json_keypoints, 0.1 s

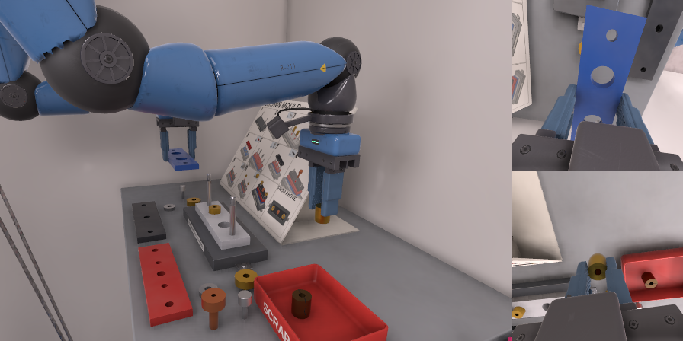R 575 -129 971, 1 0 -100, 5 -100 0, 24. L 406 252 987, 0 0 -100, -100 0 0, 54. Base. Camera 269 -539 1159, 39 88 -26, 92 -40 3
{"right": {"points": [573.8, -129.0, 1091.4, 573.7, -106.9, 971.4, 575.9, -150.4, 971.3]}, "left": {"points": [406.4, 252.3, 1107.0, 369.6, 252.2, 987.0, 443.2, 252.6, 987.0]}, "base": [0.0, 0.0, 0.000]}

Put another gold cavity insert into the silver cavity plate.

{"right": {"points": [553.6, -105.4, 1114.0, 548.8, -90.8, 994.0, 558.0, -121.0, 994.1]}, "left": {"points": [406.1, 252.4, 1108.0, 376.2, 252.4, 988.0, 436.1, 252.7, 988.0]}, "base": [-0.1, 0.0, 0.000]}
